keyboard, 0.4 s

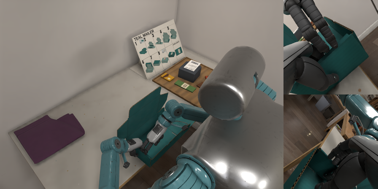R 43 914 630, -21 98 0, -70 -15 -70, 59, tips 15 10 125, 22 86 125, 4 82 125. L -21 965 627, 10 99 9, -71 14 -69, 4, tips 16 -43 122, 21 -61 124, 5 -62 123. Base. Camera 1818, 0 67 74, 100 0 0

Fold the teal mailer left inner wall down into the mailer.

R> d13 r33 s7 k1 l1 x2 index 0 18 6 middle 0 -20 3 L> x4 thumb 1 1 0 index 0 1 -1 middle 0 1 -1
